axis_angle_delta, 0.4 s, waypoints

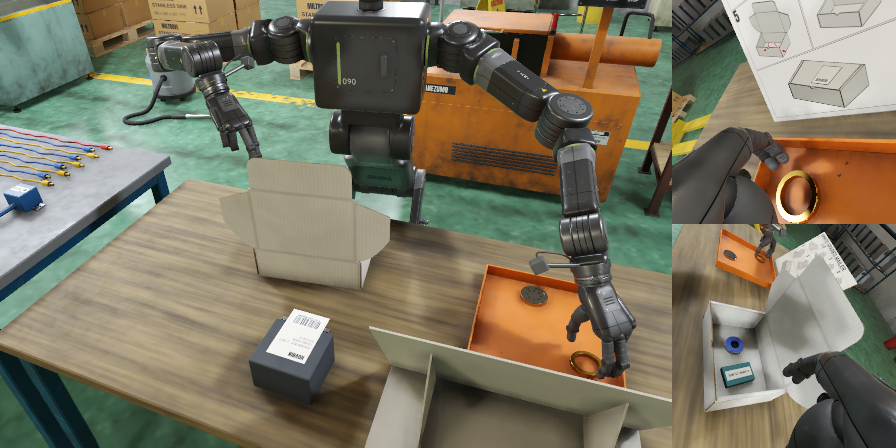R 361 -228 245, 0 0 -100, 62 78 0, 96, tips 15 -12 123, 24 106 124, 7 107 126, -10 40 66, -21 39 60. L 611 530 36, 0 -1 -100, -84 -54 1, 71, tips 15 -3 124, 23 -89 125, 6 -90 125, -10 -40 66, -21 -39 60. Base. Camera 1300 259 778, -78 -23 -59, -25 97 -4

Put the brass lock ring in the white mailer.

right position: 0.0 0.0 0.0; thumb: 0.0 0.0 0.0; index: 0.0 0.0 0.0; middle: 0.0 0.0 0.0; ring: 0.0 0.0 0.0; little: 0.0 0.0 0.0
left position: 0.0 0.0 -1.9; rotation: 0.53 -0.85 -0.05 0.1; gripper: 7.1; thumb: 0.0 0.0 0.0; index: 0.0 0.0 0.0; middle: 0.0 0.0 0.0; ring: 0.0 0.0 -0.1; little: 0.0 0.0 0.0
base: 0.0 0.0 0.0
